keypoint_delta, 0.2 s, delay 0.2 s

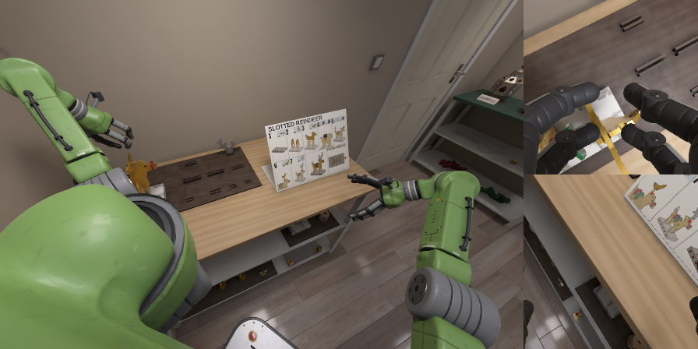R 330 525 409, -70 62 34, 19 -29 94, 126, tips 18 -74 147, 18 74 147, -18 74 147, -18 -74 147. L -472 367 526, 11 90 43, 99 -7 -12, 17, tips 19 17 146, 18 -17 146, -18 -16 146, -18 17 147. Base. Head 33 45. Camera 666, 0 71 70, 100 0 0

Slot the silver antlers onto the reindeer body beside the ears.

R500500500500500500500500500 L484511508530485508525485526t500499500i500500500m500500500r500500500 B500500500
